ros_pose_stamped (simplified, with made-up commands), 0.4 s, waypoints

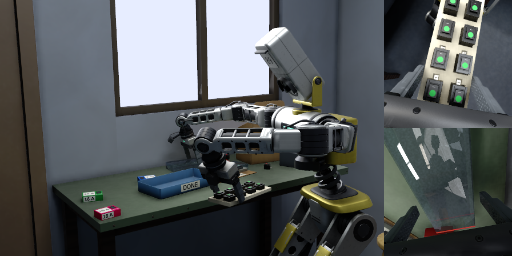R 271 -671 41, -26 -4 -97, 15 -99 0, 110. L 426 203 131, -41 -23 -88, -50 87 0, 83. Base. Camera 910 1453 557, -28 -95 -16, -96 29 -3
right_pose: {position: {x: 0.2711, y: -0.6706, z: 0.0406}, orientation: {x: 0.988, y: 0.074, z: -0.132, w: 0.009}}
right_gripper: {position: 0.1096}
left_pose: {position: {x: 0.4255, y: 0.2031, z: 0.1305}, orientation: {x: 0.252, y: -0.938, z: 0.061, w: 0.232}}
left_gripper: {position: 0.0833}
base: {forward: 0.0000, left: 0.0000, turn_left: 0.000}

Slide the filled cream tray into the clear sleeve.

right_pose: {position: {x: 0.2710, y: -0.6708, z: 0.0190}, orientation: {x: 0.989, y: 0.074, z: -0.131, w: 0.009}}
left_pose: {position: {x: 0.4254, y: 0.2032, z: 0.1310}, orientation: {x: 0.252, y: -0.937, z: 0.061, w: 0.234}}
left_gripper: {position: 0.0763}
base: {forward: -0.0001, left: 0.0001, turn_left: 0.000}
